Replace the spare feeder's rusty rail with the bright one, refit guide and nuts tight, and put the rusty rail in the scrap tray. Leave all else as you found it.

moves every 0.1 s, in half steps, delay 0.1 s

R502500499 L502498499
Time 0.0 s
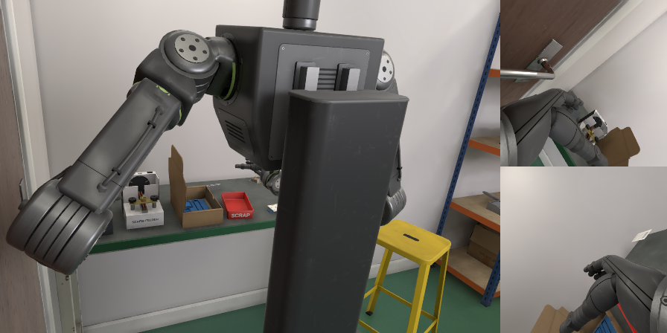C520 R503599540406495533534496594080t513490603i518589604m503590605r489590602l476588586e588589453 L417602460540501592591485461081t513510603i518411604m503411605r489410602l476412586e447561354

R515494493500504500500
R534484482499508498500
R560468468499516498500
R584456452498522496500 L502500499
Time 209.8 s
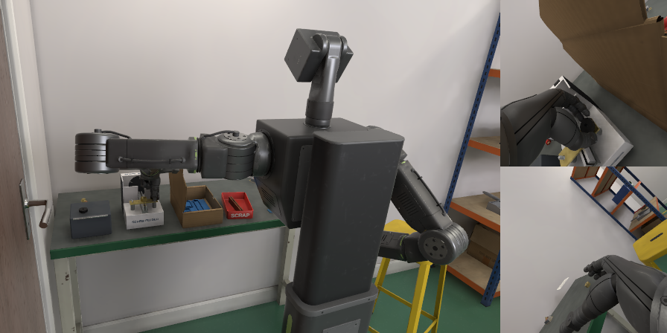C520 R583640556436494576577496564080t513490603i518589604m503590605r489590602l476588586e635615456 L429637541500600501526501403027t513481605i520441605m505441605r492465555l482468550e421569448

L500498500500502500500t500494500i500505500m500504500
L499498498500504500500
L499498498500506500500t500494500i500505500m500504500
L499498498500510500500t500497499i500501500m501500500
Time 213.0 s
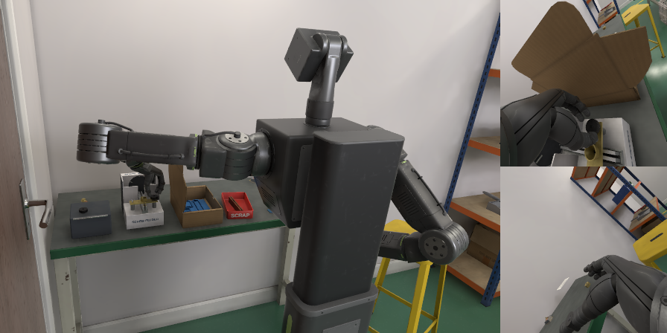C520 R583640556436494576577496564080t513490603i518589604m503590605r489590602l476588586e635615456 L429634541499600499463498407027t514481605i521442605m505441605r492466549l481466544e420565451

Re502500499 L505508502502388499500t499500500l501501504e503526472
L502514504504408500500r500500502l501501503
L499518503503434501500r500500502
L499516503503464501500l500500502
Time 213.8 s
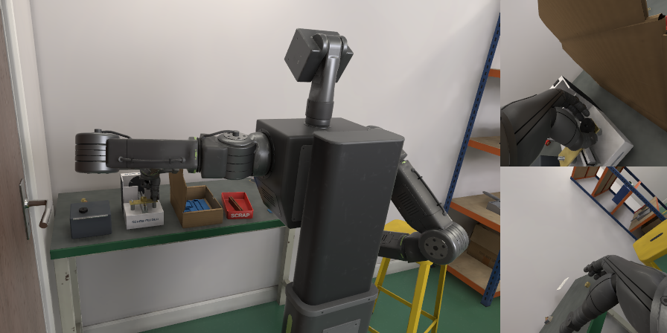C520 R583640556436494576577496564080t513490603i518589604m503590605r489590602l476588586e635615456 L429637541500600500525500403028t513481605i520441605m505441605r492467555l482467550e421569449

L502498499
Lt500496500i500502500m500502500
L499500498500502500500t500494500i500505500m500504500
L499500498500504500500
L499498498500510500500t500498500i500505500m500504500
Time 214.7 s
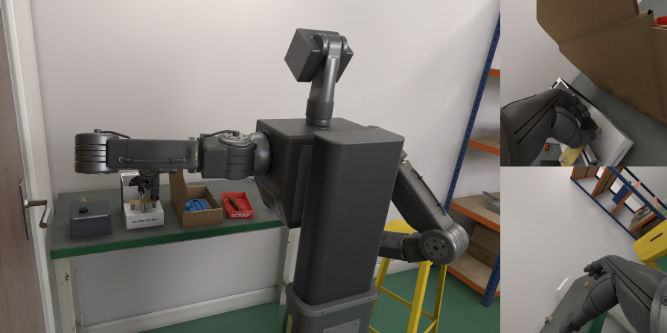C520 R583640556436494576577496564080t513490603i518589604m503590605r489590602l476588586e635615456 L429638540500600499502499400017t514474604i520445605m505444604r492466553l482467549e421569448

L501498502502608499500i498513496r500500498l501500498
L501498502502616499500t500476490m499513495r500500498
L504498503502620499500i498514495r500500498l500500498
L504498503501624497500t499476490i499513496r500500498l500500498e499508582
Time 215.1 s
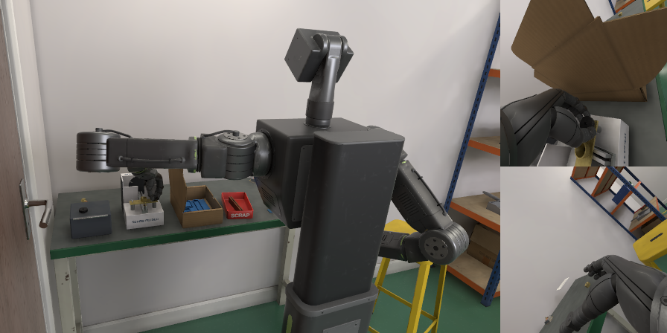C520 R583640556436494576577496564080t513490603i518589604m503590605r489590602l476588586e635615456 L429638540499600499447499415016t516473604i519446605m505445604r492466551l483467547e420570454

L504498503501626497500
L504496503501620497500t498478491i499511496m500511496r500500498l500500498
L505498502499606498500t497479491m500510496
Re498500501 L507498501500592500500t497480492i498509497m500509496r499499498l500499498e515486590
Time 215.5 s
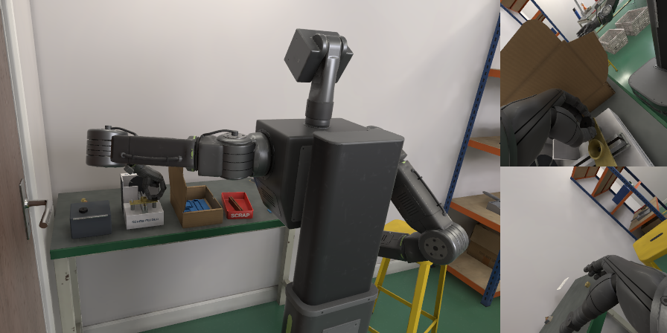C520 R583640556436495576577496564080t513490603i518589604m503590605r489590602l476588586e635615456 L428638541500600501404500471016t516474604i520447605m505445604r492466549l482467545e421572470

Re498500501 L507498501498572501500t497482493i498508497e518462582
L505496502498544501500t497481493i499507498m500507497
L505496502498520501500t497479492m500507497r500499499l500499499
Li499508497m500508497
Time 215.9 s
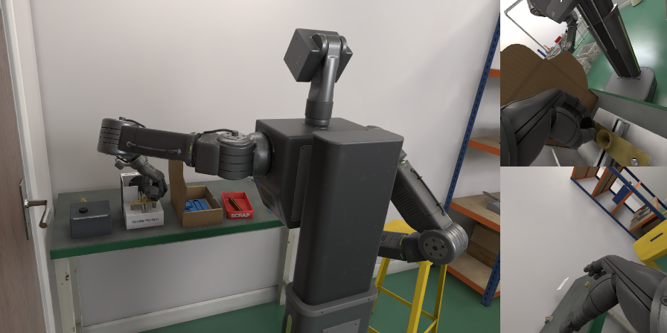C520 R583640556436495576577496564080t513490603i518589604m503590605r489590602l476588586e635615456 L429638541501600500400501510016t515475604i520447605m505446604r491465548l482466543e423567480

hold
hold
L505496502499488503500t498488496i499505499m500505498
L505492502498470501500t500499500i500501500m500501500
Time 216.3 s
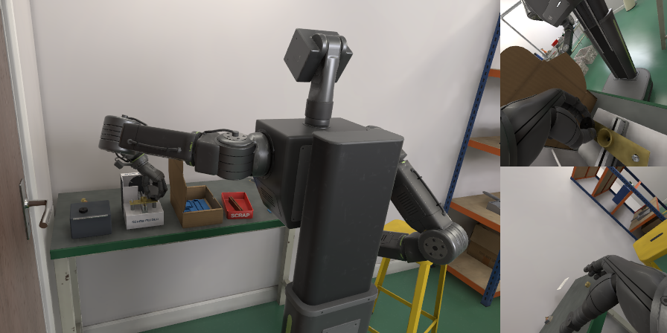C520 R583640556436495576577496564080t513490603i518589604m503590605r489590602l476588586e635615456 L429638541501600500400501509017t515475604i520447604m505446604r492465547l482465543e423567480

L504486500500432500500t500501500i500499500m500499500e487486440
L504482500500396500500t500501500i500498500m500498500e482490400
L504478498501368502500t500501500i500498500m500497500
L503478496500360500500t500501500i500498500m500497500
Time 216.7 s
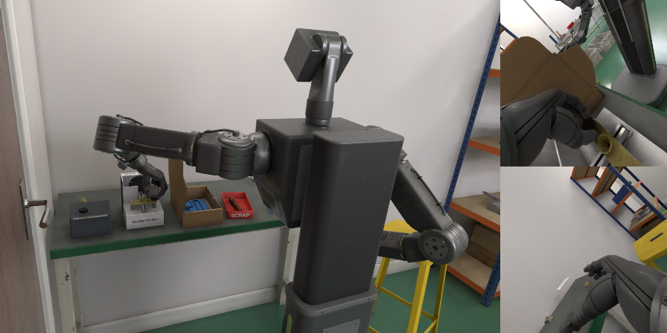C520 R583640556436495576577496564080t513490603i518589604m503590605r489590602l476588586e635615456 L429636541500600500405500469022t514479605i520445605m505444604r492465547l482465543e421566467

L503482496502364499500t501501499m500499500
L504490498502370499500t500502500i500498500m500499500r500500503l500501503
L504498500502378499500t499502500i500498500m500499500r500501503
Re500500500 L507504501502386499500t498501500r500501506l501502503e505516454
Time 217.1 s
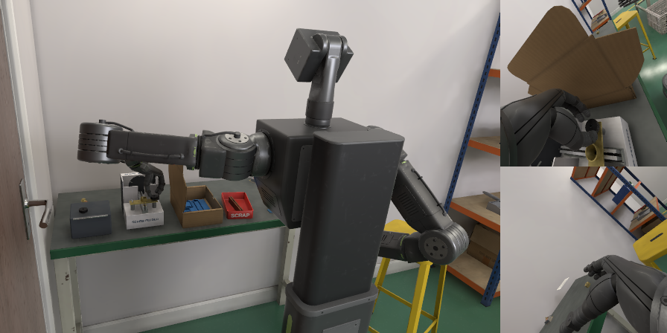C520 R583640556436494576577496564080t513490603i518589604m503590605r489590602l476588586e635615456 L429634540499600499457498410025t515480604i520443605m505442604r492465548l482466544e421565451

L505506502502394499500m500499500l500501503
Re501500502 L503514501503412501500m500499501l500500503e500528491
L499518503504434500500i500499500r500500502
L501516502503462501500r500500502
